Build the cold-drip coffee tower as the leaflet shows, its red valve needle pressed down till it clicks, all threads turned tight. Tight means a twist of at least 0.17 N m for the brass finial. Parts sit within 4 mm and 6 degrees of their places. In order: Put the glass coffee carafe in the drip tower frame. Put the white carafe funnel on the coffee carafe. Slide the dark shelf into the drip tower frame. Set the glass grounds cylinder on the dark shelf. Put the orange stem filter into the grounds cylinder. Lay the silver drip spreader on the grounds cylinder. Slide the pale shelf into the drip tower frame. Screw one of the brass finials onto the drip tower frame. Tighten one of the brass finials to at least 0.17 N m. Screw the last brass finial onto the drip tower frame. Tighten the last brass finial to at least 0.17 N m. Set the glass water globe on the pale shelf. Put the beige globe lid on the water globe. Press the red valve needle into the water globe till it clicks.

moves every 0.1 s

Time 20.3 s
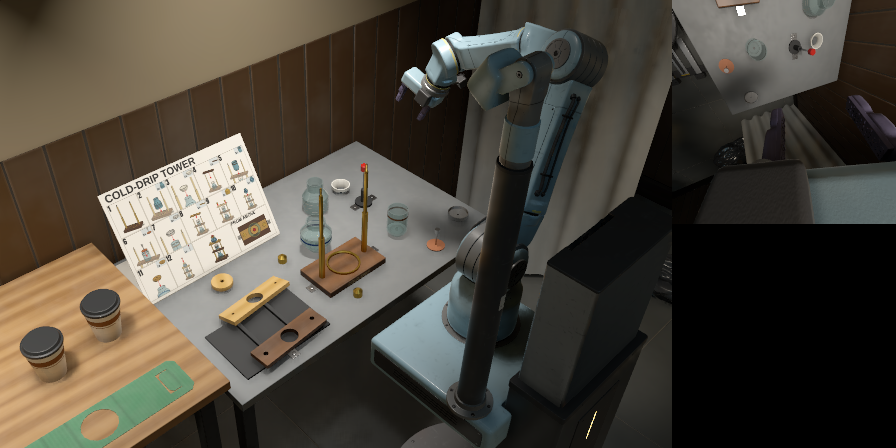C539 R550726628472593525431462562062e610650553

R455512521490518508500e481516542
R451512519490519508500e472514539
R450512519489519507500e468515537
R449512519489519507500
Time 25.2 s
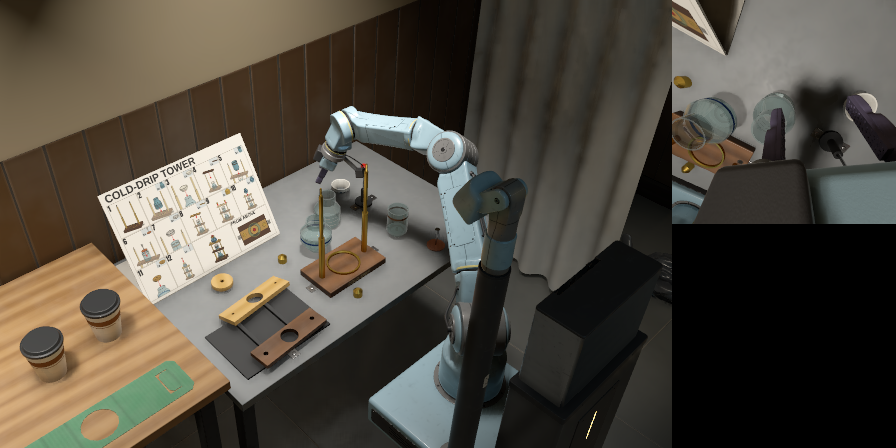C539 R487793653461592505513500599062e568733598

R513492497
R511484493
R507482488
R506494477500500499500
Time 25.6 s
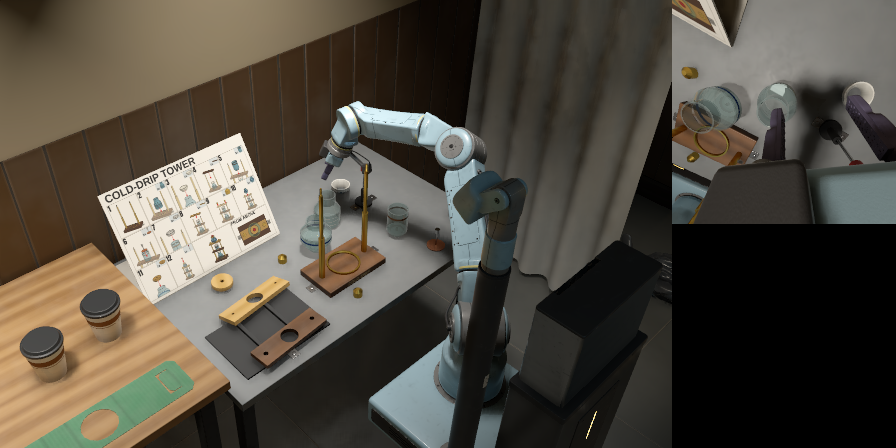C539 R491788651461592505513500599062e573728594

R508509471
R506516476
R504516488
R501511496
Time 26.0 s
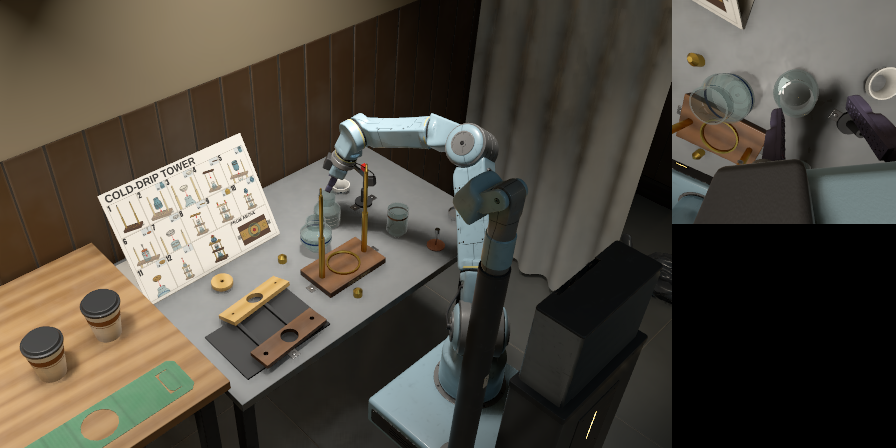C539 R494791641462592505513500599062e577724591

hold
hold
hold
hold
R499505496
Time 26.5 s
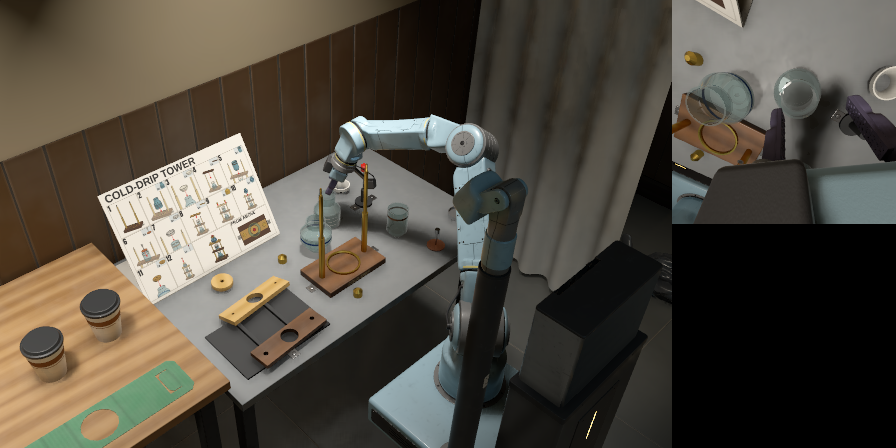C539 R494793640462592505513500599062e578724591

R498511492
R496518494500500499500
R494521498e491506505
R493519501e491507506
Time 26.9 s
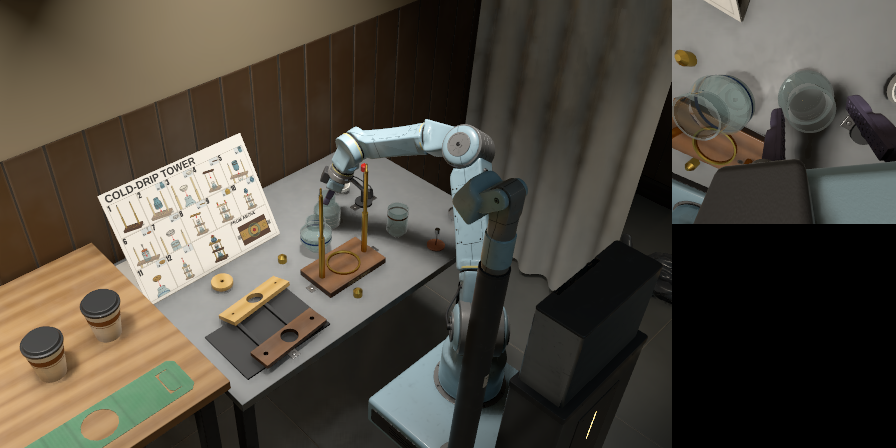C539 R492801638463593505513500599062e576725592

R495512503e494507505
R498506503e497504503
hold
R500500500
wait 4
R501500501
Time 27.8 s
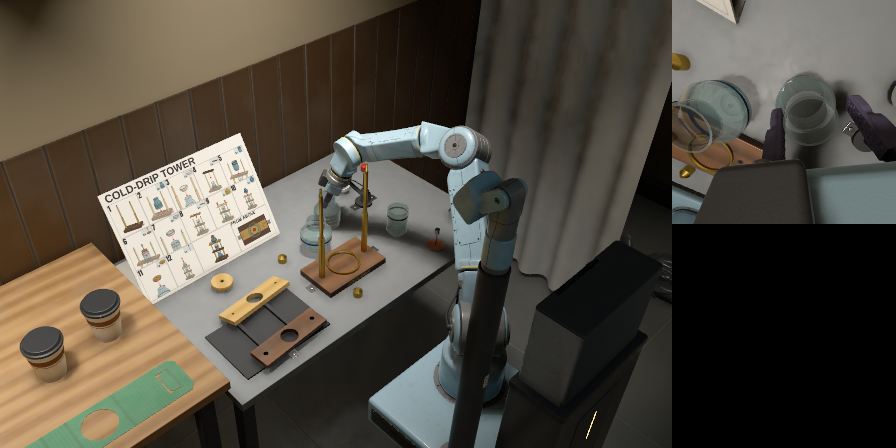C539 R491803639463593505513500599062e574727594

hold
R500500500
hold
hold
R500500500500500500460
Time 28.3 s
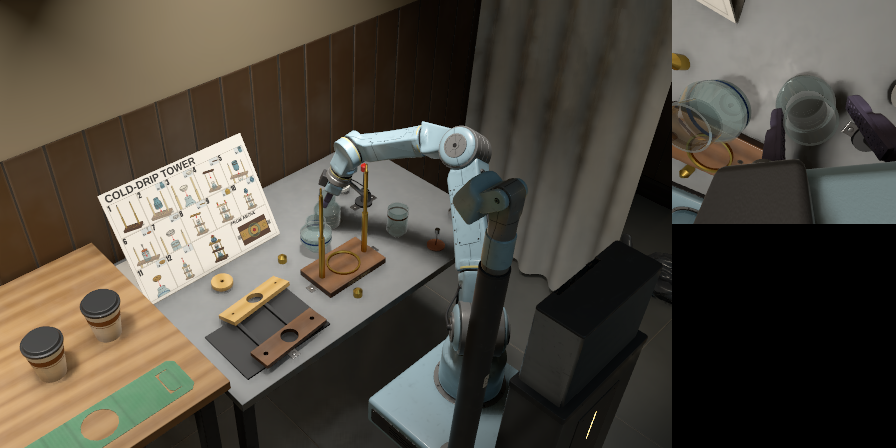C539 R491803639463593505513500599062e574727594

R500500500500500500460
R500500500500500500460
R500500500500500500460
R500500500500500500490
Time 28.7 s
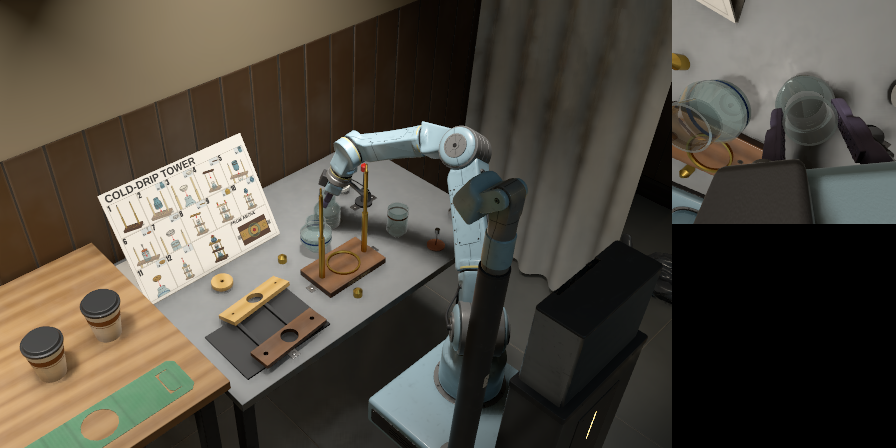C539 R491803639463593505513500599047e574727594

R500500500500500500490
R501495500500500500490
R503488500
R511480499
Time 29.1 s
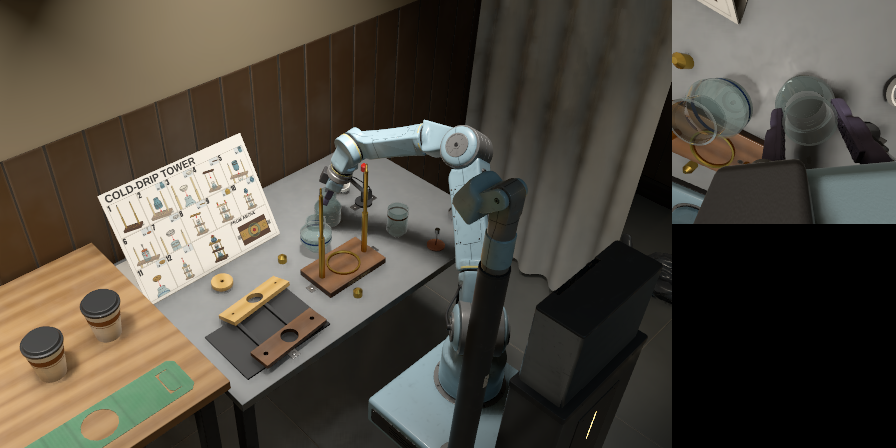C539 R491801639463593505513500599047e575726593

R525477496
R536473493500502500500
R540470490500505500500
R540468486499506499500
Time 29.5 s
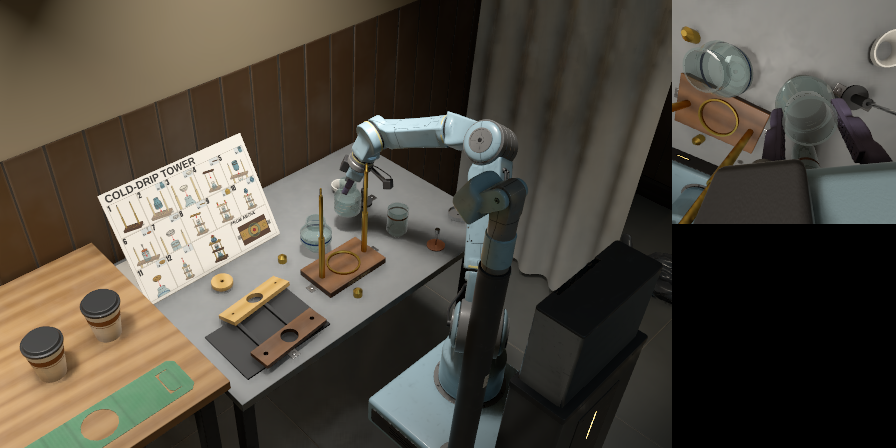C539 R507788635463593507518500598047e586718585

R540466484499507499500e523470462
R540465483500509499500e521470457
R541464481500510499500e520472455
R540468478499510499500e517474452
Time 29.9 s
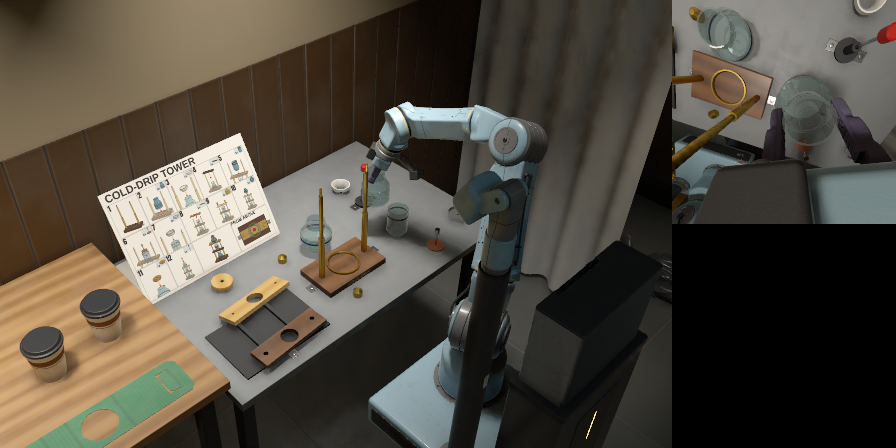C539 R525773628466593511531500595047e596705567

R537474472499510499500e510473447
R529484467500510499500e499474444
R519497466500509500500e492479450
R512507466500507500500e489484457
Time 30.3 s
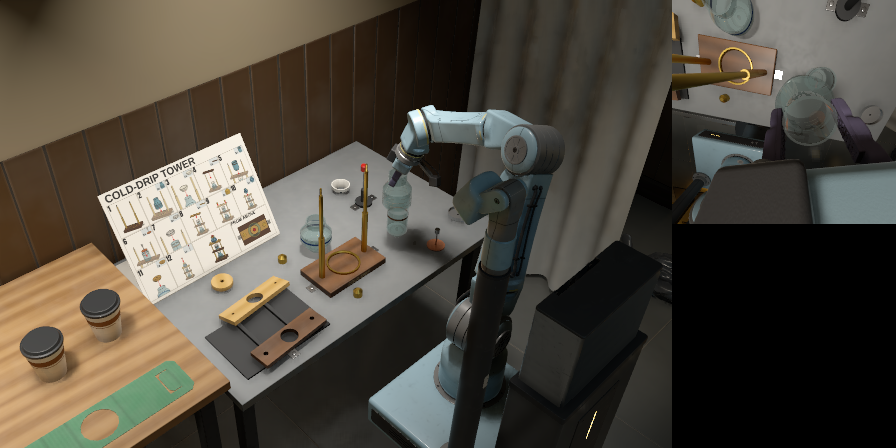C539 R535768616468593515543500590047e597695544

R509510467500507500500e487487461
R506512469500506500500e486490467
R503514473499505500500e492494475
R502515472499505500500e501497482
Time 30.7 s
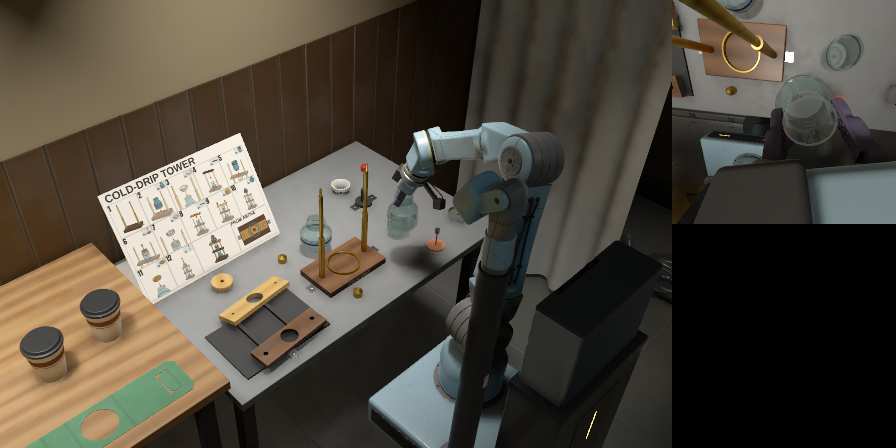C539 R538774601469593518552500585047e592690530

R497517468500507500500e509500486
R491520463500509500500e510500486
R478519463500510500500e489497485
R464515472501510500500
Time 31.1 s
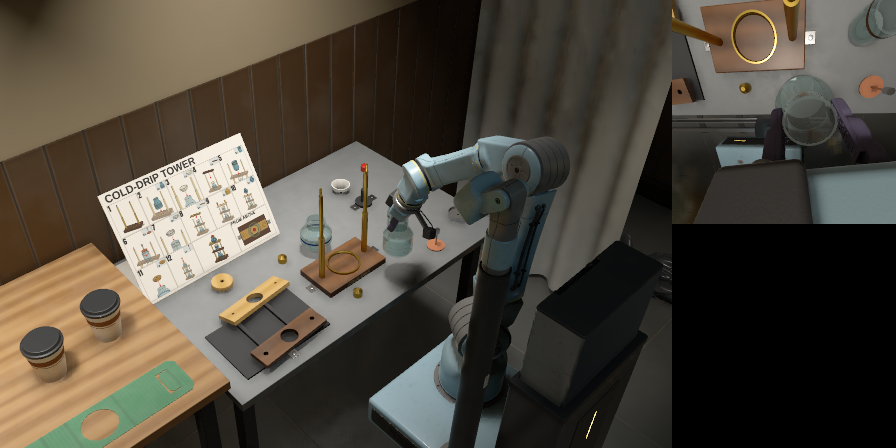C539 R532781586472593523563500577047e592689523

R452512481501510500500
R447509490500510501500
R449508500500508501500
R455510508500506501500
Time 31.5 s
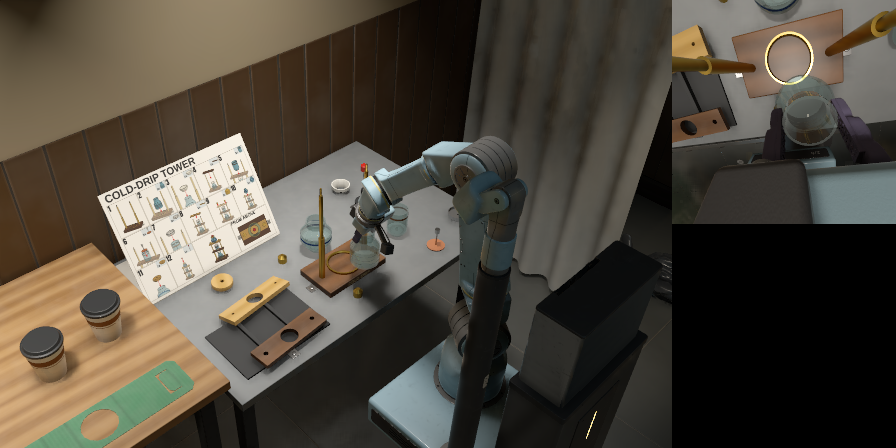C539 R510786583475593527573500568047e568688520

R465513514
R474516519
R485516517501500500500
R493515510
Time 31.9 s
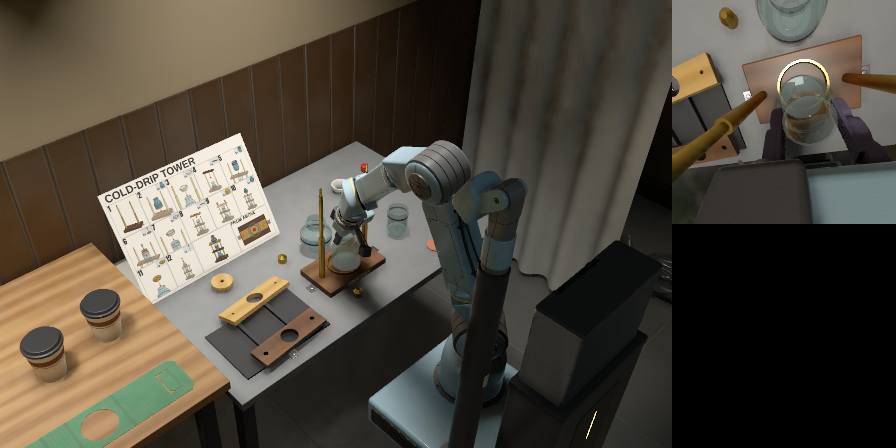C539 R500793589475593527575500567047e547693522

R498510504
hold
hold
R500499500
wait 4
R500500501
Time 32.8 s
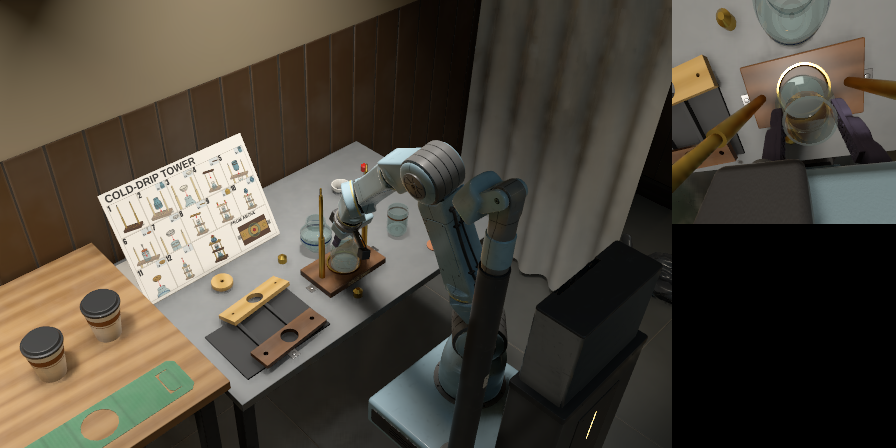C539 R500795590475593528575500567047e545694524

R499500503
R498500504
R498500505
R499500505
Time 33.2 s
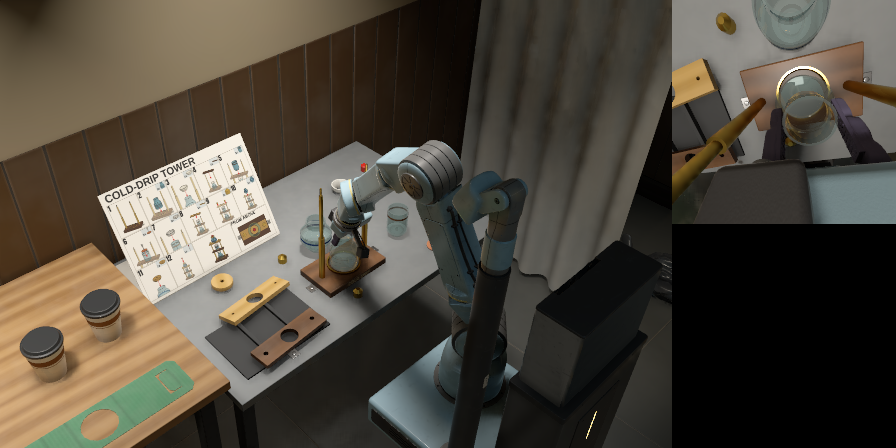C539 R500795591475593528575500567047e544694525

R499501504
R500503502
R500505501
R500504500
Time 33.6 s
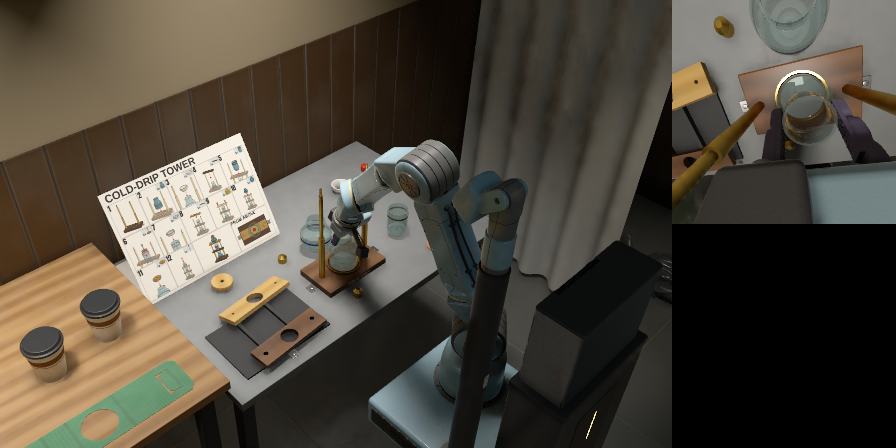C539 R499796593475593528575500567047e542695526

R500503499
hold
hold
R500500501500500500515
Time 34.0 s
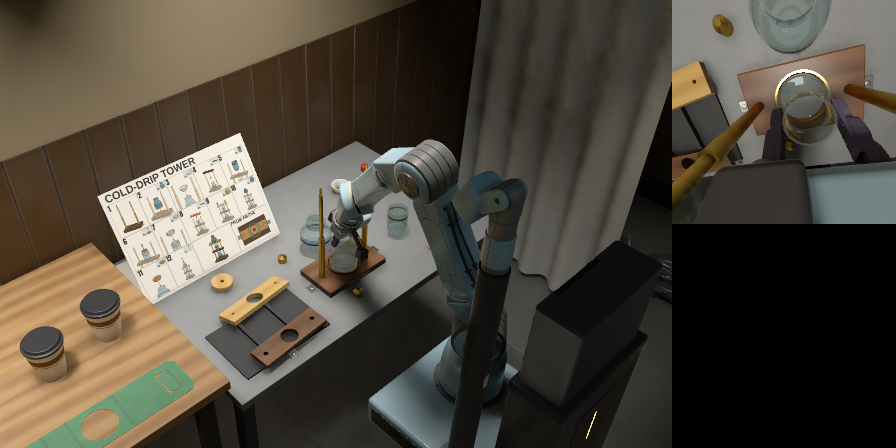C539 R499797592475593528574500567047e542695527

hold
R500501500
hold
hold
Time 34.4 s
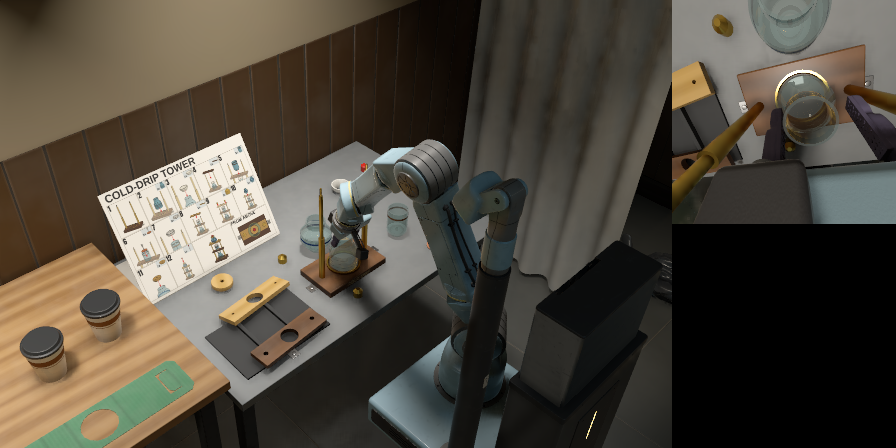C539 R499797593475593528574500567062e542695527

R499499499
R497499498
R497500498
R499500499
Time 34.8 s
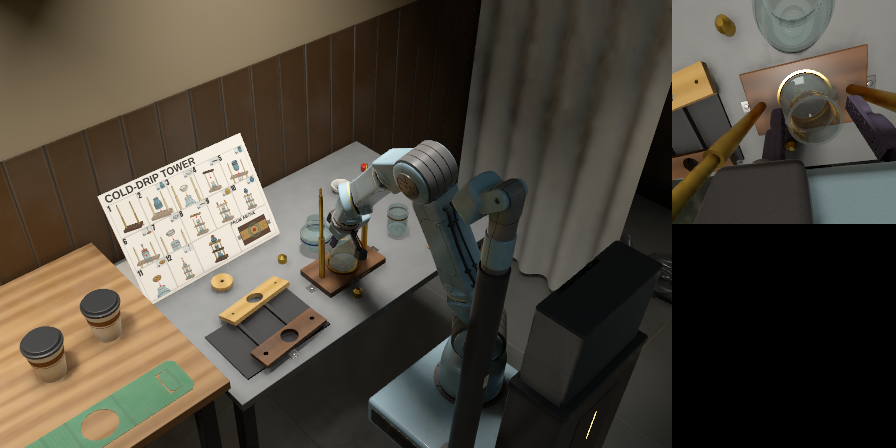C539 R498797592475593528575500567062e542695526

hold
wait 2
R500499500
R500495500e499495499
R500489500e499488500
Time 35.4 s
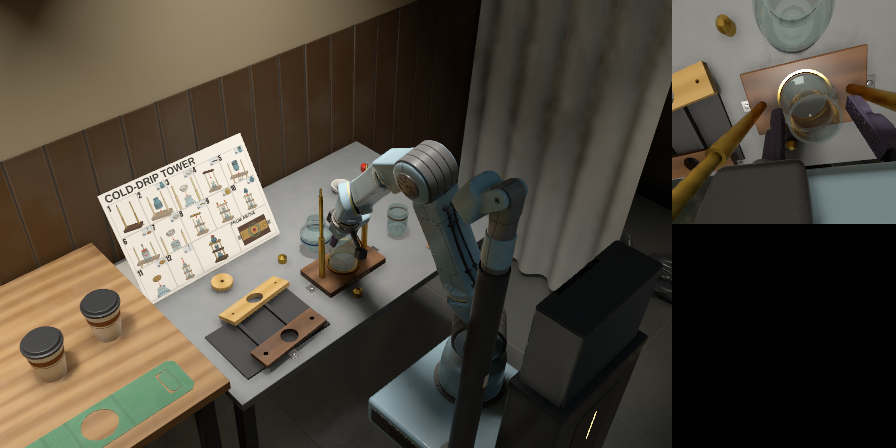C539 R498796592475593528575500567062e542694526

R500484500e499483501
R500480500e500480500
R500475499e502478498
R500473500e503477497
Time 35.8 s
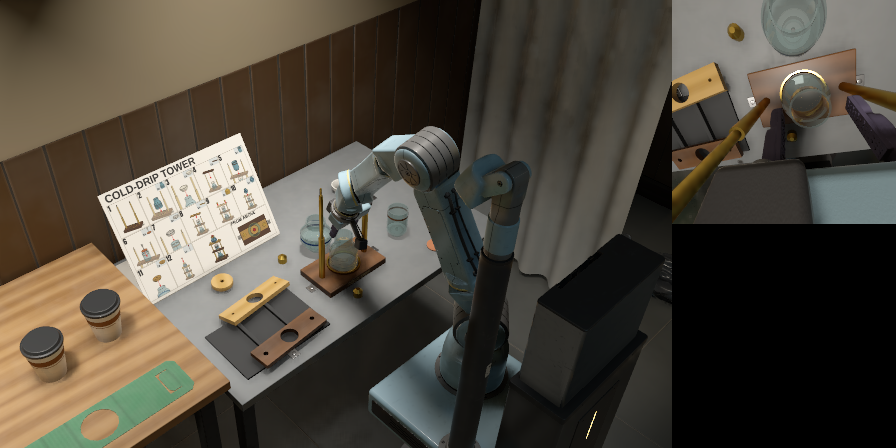C539 R498787592475593528575500567062e542686526

R500477500e501479499
R500481500e500480500
R500480500e500479500
R500479500e500479500
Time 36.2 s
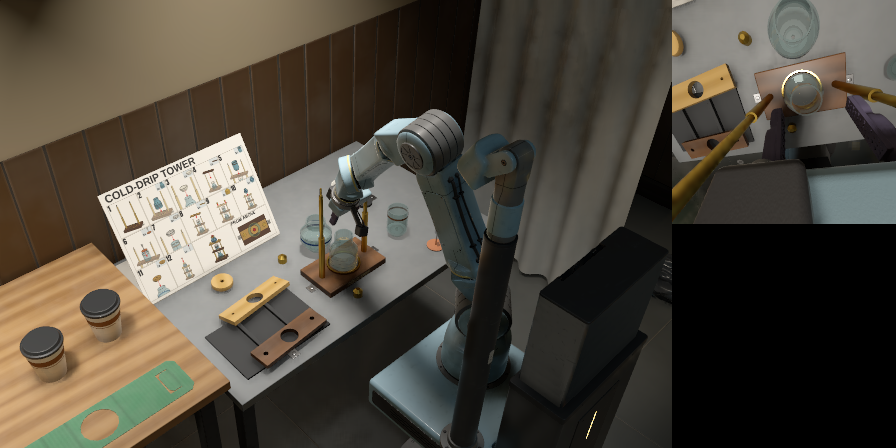C539 R498779592475593528574500567062e542676525

R500478500e500479500
R500480500e500479500
R500480500e500480500
R500481500e500480500
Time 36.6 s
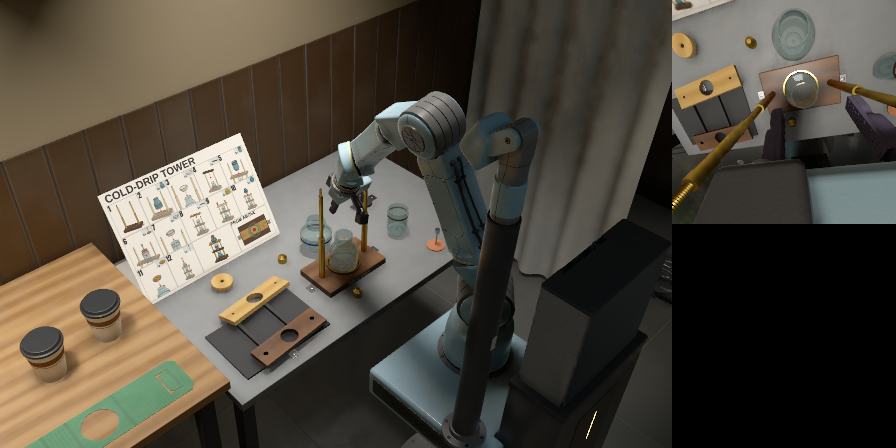C539 R498768592475593528574500567062e542667525

R500480500e500480500
R500480500e500480500
R500480500e500480500
R500481500e499480500
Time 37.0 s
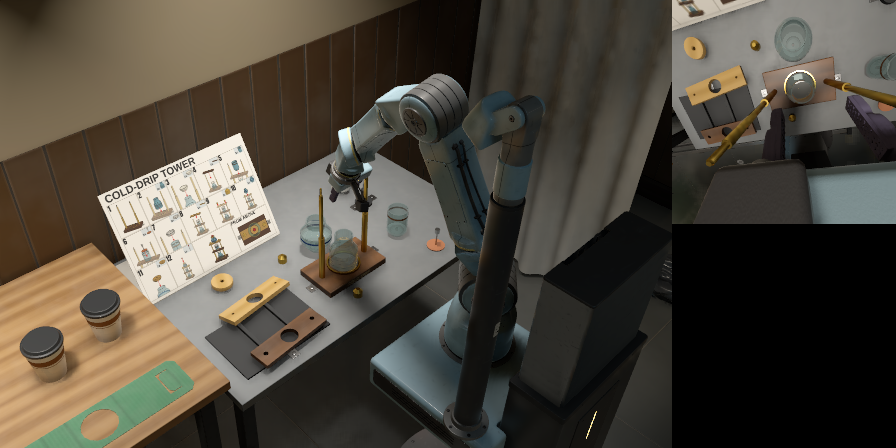C539 R498761592475593528574500567062e543659525

R500480500e500480500
R500480500e500480500
R500481500e500480500
R500482500e499481501
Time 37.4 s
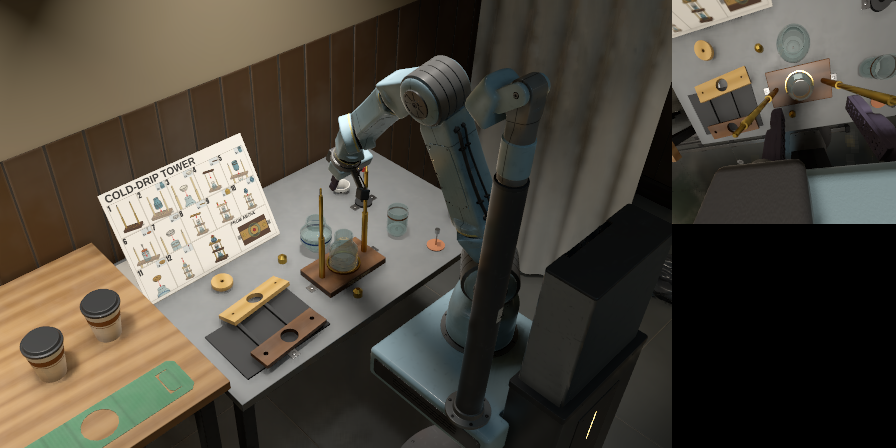C539 R498752592475593528574500567062e542650525

R500484500e498480502
R500489500e497485503
Re498493502
hold
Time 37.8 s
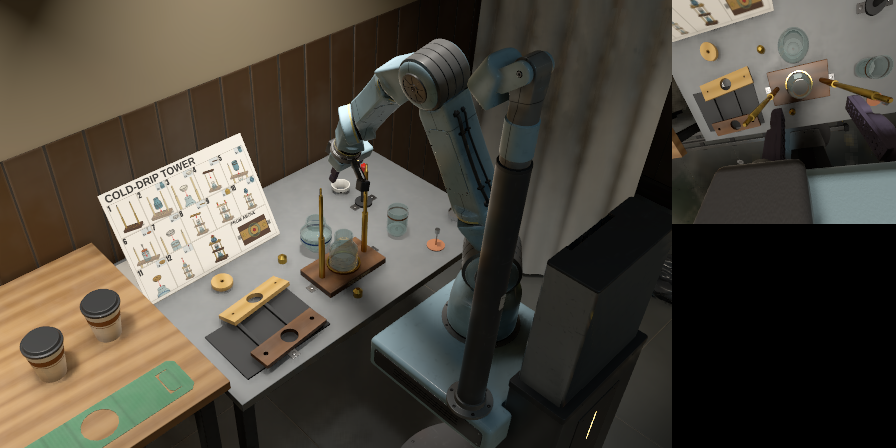C539 R498746592475593528574500567062e541644526

hold
hold
hold
R505496495500500500508
R509491491
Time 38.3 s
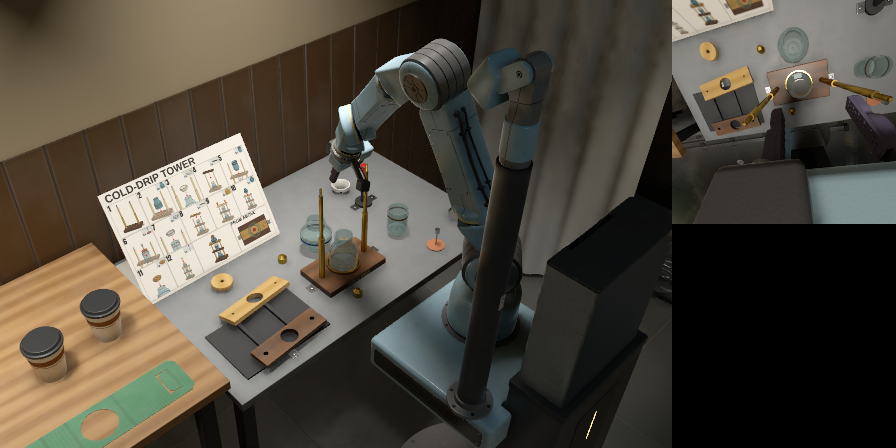C539 R499746591475593528575500567062e543643525

R509486495
R505485507
R494491526
R484499542
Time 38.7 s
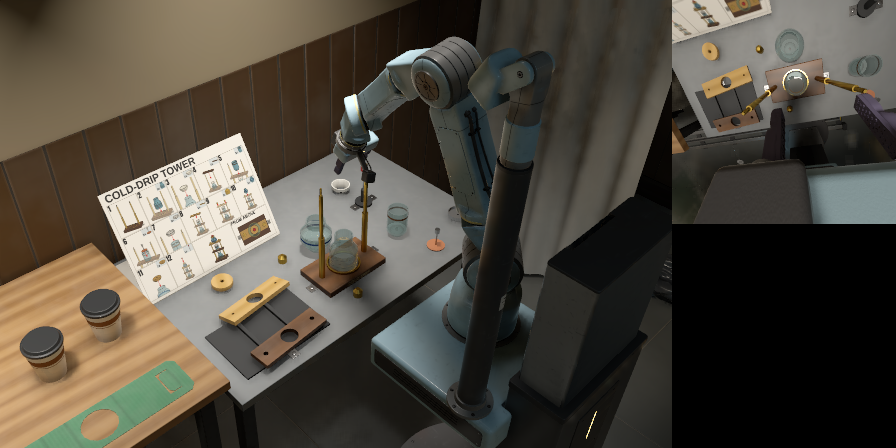C539 R501740594475593528574500567070e545643525

R481508550499499499500
R486511551
R490514551
R492518552500500500500
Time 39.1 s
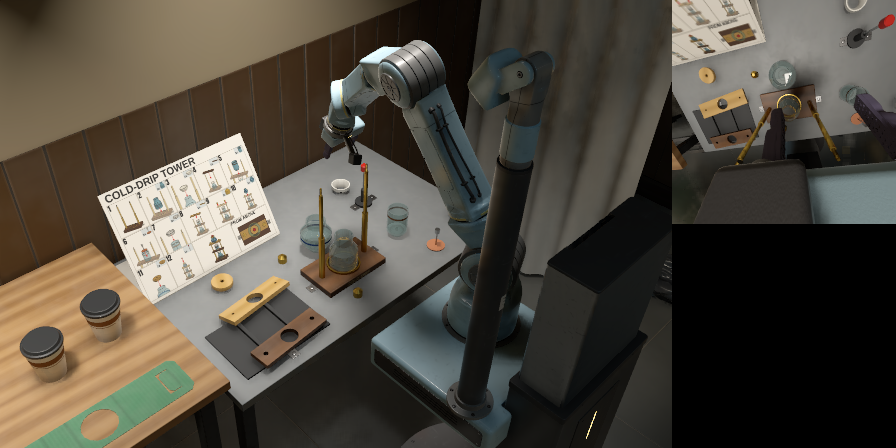C539 R494745616476593527574500567070e532651541

R495520551e479528540
R497520549500500500500
R497522548
R498526548500500500500
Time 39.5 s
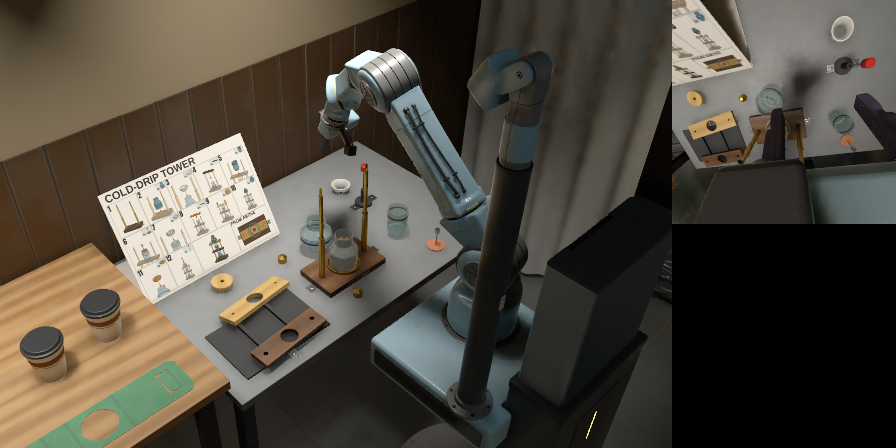C539 R492753636476594526574500568070e524664559

R500531544500499500500
R502536541500499500500
R505541536
R506543529500500500500
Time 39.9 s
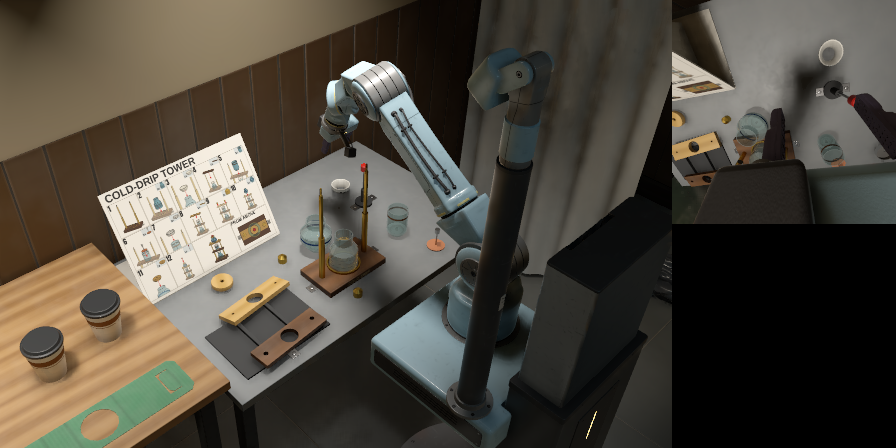C539 R492767654477594525573500568070e522680576

R507546525
R508549524500500500500
R508549523500500500500e500542527
R508548523
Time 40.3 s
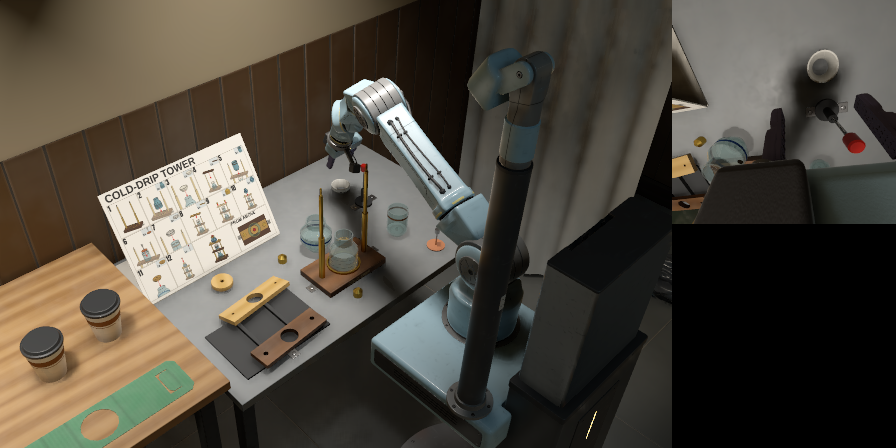C539 R496790667477594524573500568070e523697589

R507547522500500499500
R507545521
R503535514500500500500
R500523508
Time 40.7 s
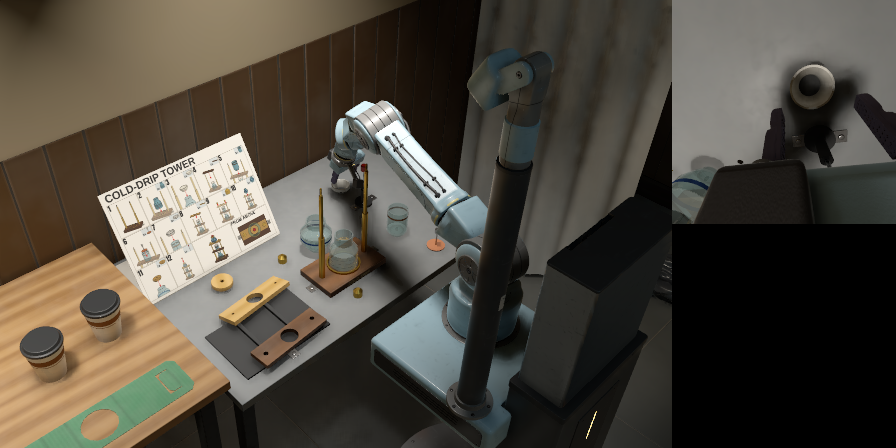C539 R499808675478595524573500569070e525715598

R499510504
hold
hold
hold
hold
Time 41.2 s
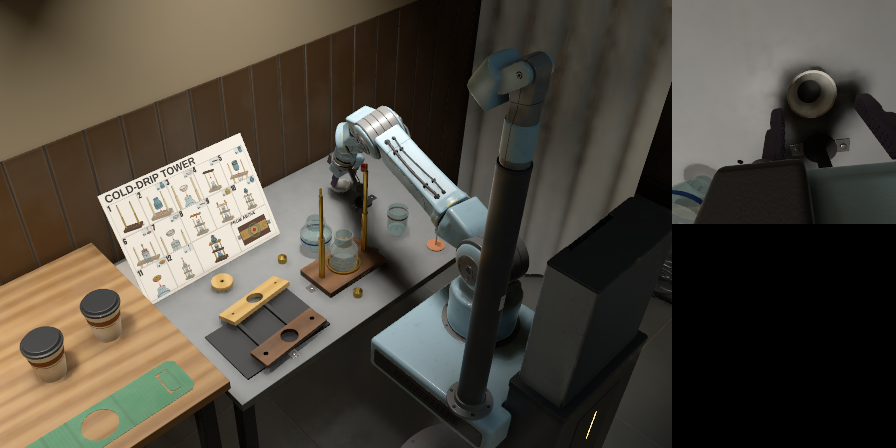C539 R499811677478594524573500569070e525718598

R499505501
R498510503
R498516505
R497517505
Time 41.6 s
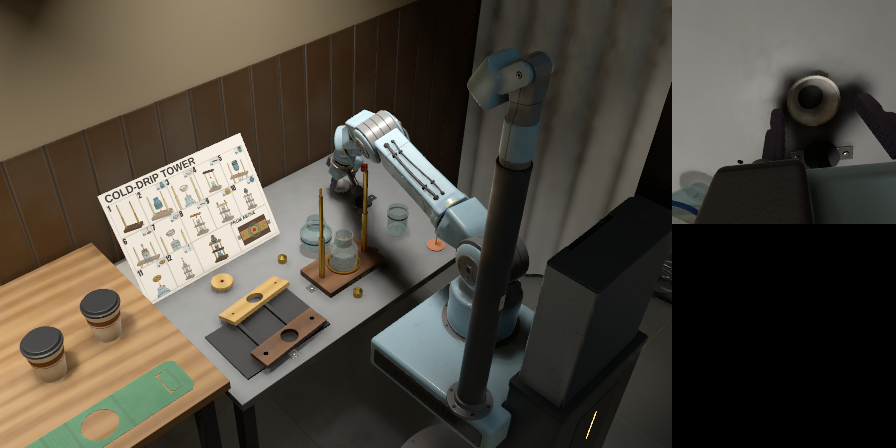C539 R498815678478594524573500569070e525722599

R498514505
R500509505
R501504503
hold
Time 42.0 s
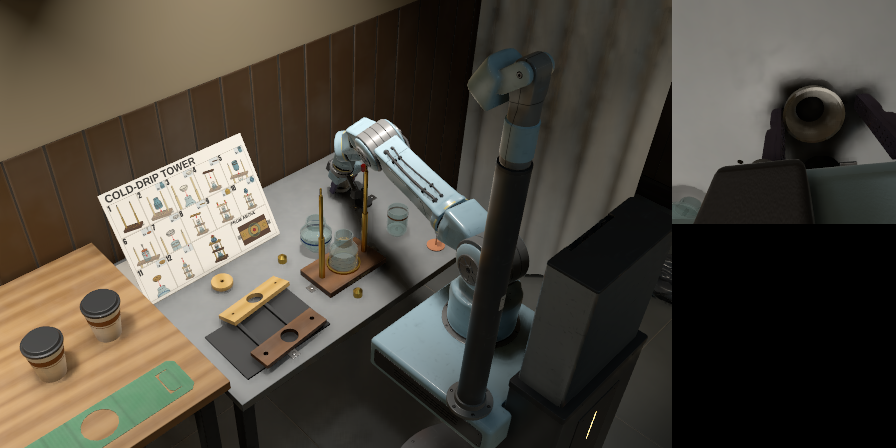C539 R498819680478594524573500569070e526728601

hold
hold
R500500500500500500460
R500500500500500500460
R500500500500500500460
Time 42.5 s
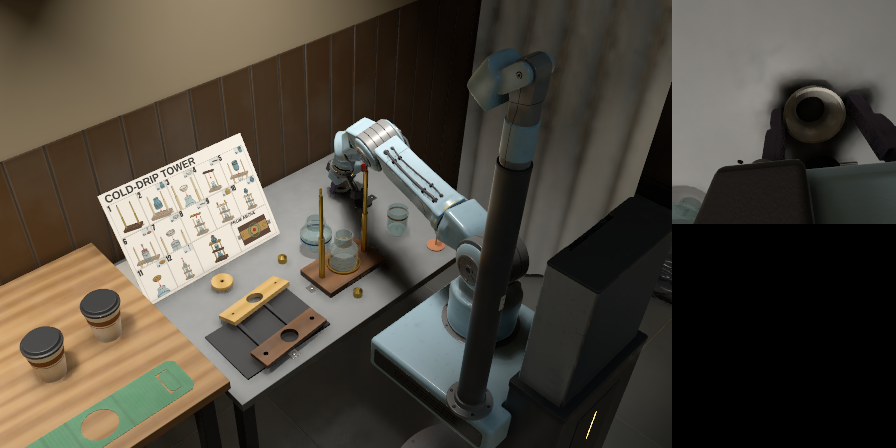C539 R498819680478594524573500569056e526728601

R500500500500500500460
R500500500500500500490
R500500500500500500490
R500499500500500500490
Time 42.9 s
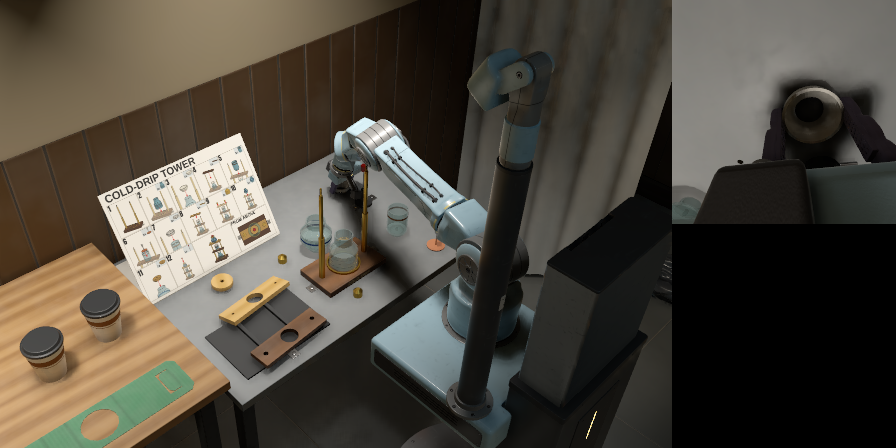C539 R498819680478594524573500569054e526728601

R499493499
R497485497
R489476488
R481470479
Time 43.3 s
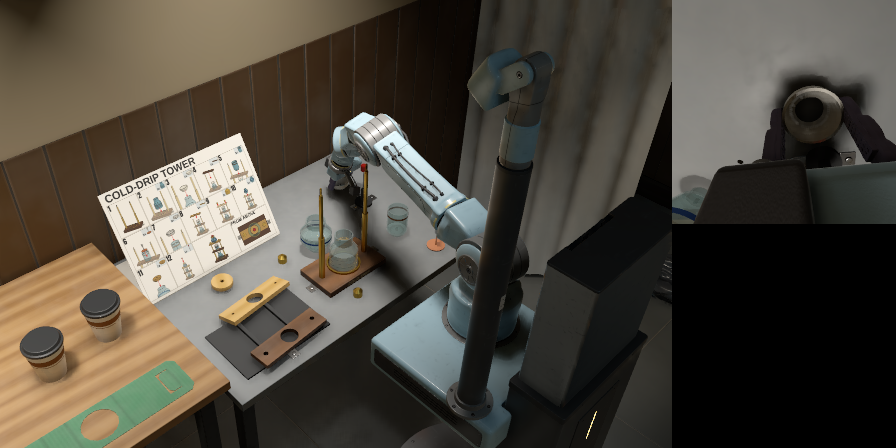C539 R497815678478594524573500568054e524721599

R476467473
R475467471e478466473
R475466468e479465471
R478466466500501500500
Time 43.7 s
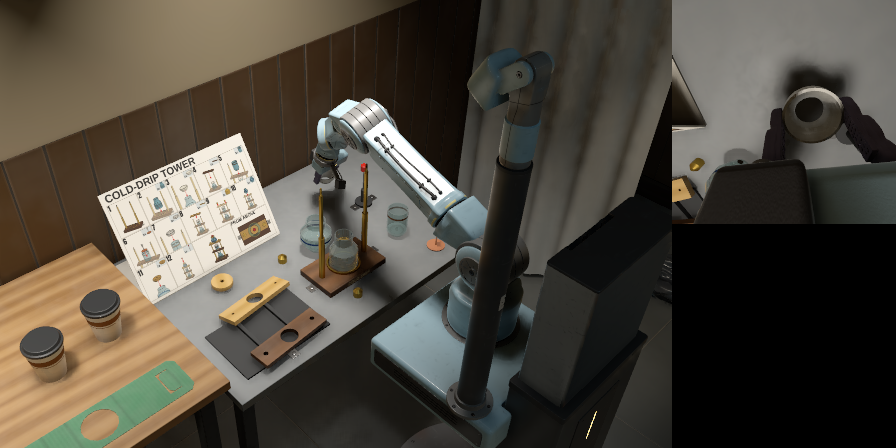C539 R485799665477594524573500568054e515706587

R486466466
R492465464
R500464463
R506466463
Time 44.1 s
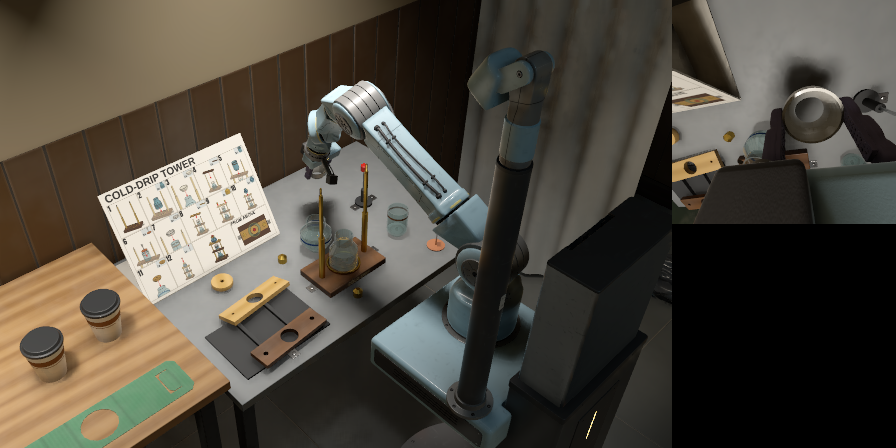C539 R481784649477594525574500568054e513688574

R509466462
R511466462
R512466463
R512466463499501499500
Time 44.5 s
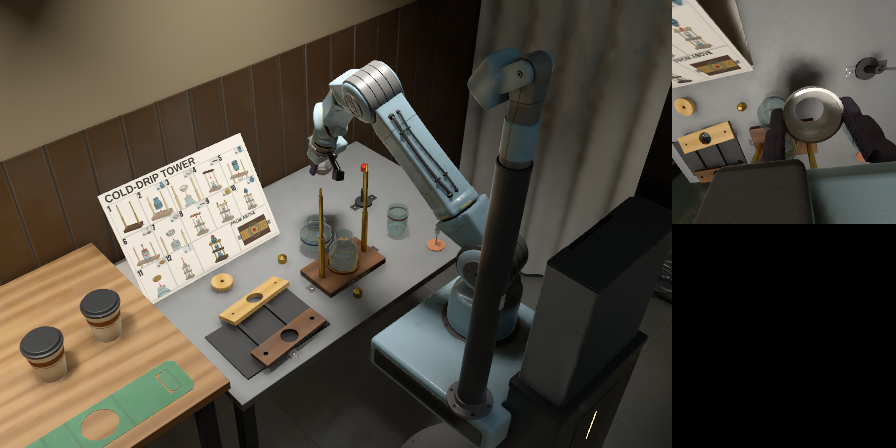C539 R486769633477594525574500568054e518670561

R512466462e513468461
R512466462e516470461
R512467463e520471462
R512466463e522472462
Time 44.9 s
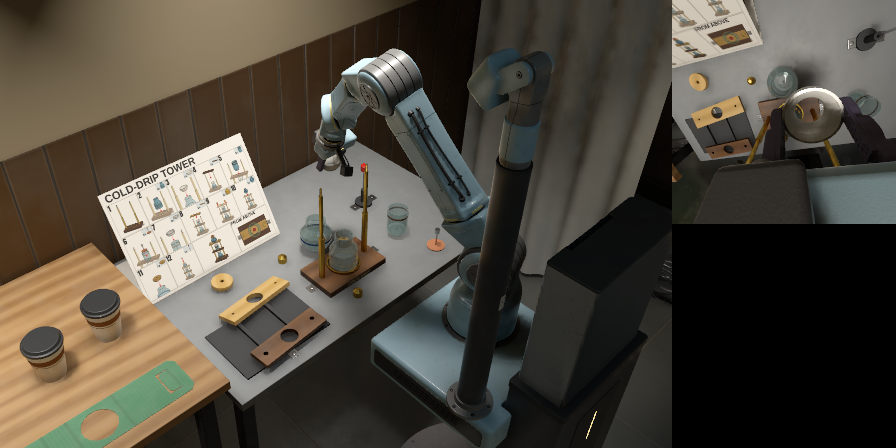C539 R491754616478594525574500567054e526656544

R512466462500500500500e525474462
R512467463
R512467464
R510470467
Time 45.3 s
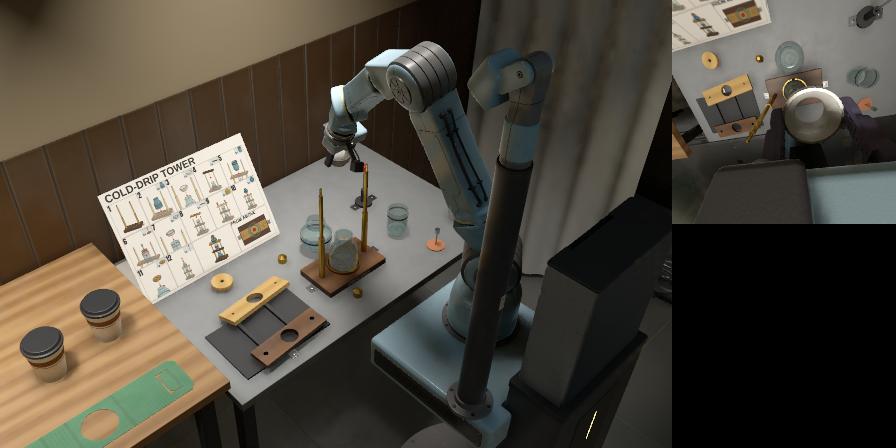C539 R496742601478594525574500567054e538645528

R508477475
R505485484500501500500
R502493493
hold
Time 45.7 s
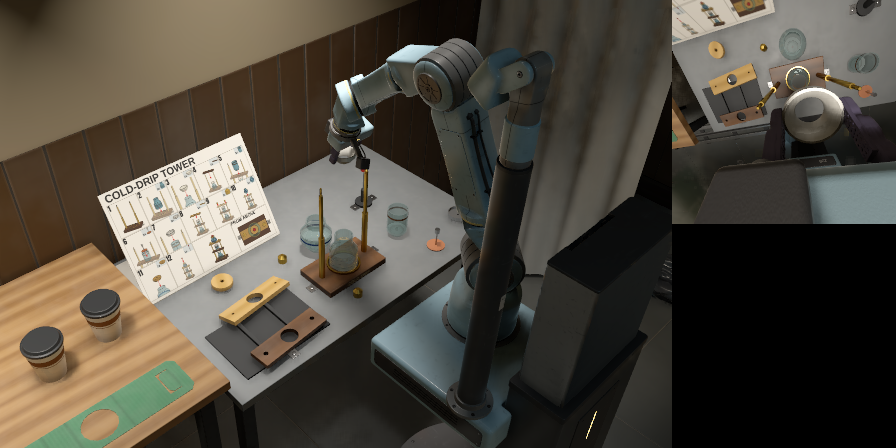C539 R499733592478594525575500566054e547641521

hold
hold
R500501500
R500505500e499506499
R500510500e499512499
